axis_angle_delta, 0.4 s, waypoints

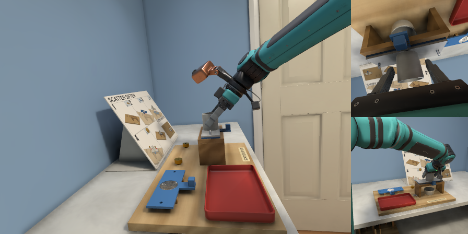R 712 18 146, 40 55 -73, -80 60 0, 76. Camera 162 400 279, 90 -41 -16, -43 -90 -10

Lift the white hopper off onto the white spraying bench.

position: 0.0 0.0 0.0; gripper: 4.0
